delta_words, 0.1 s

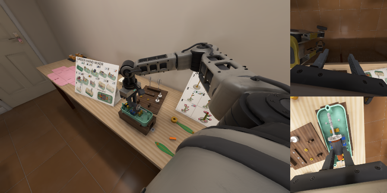R -71 398 385, 0 100 0, -58 0 -82, 25. L -339 203 12, 0 100 0, -64 0 77, 60. Base. Head -40 42. Camera 547, 0 67 74, 100 0 0

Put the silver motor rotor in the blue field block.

R down 4 cw 1 close 25 L right 0 B500500500 E501500
